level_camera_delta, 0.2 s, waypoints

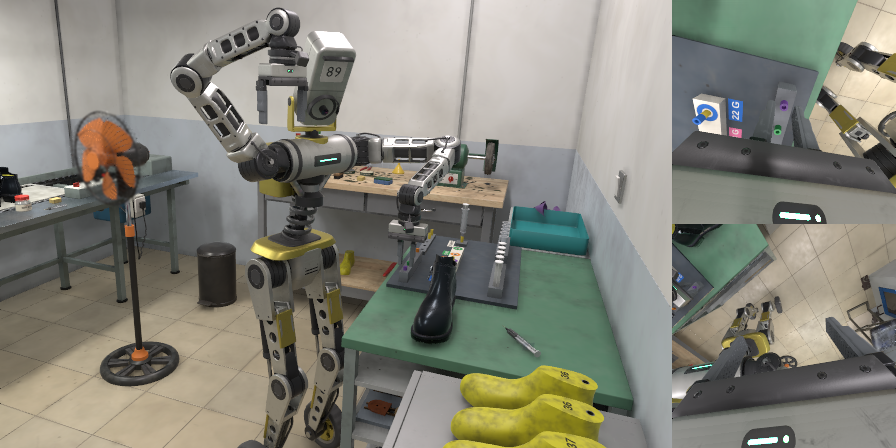R -122 108 1237, 0 100 0, -67 0 -74, 110. L 234 549 1483, 0 100 0, -94 0 35, 24. Base. Camera 624, 1 28 96, 100 -4 0

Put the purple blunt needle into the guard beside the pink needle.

R500500500 L501514499500500501500
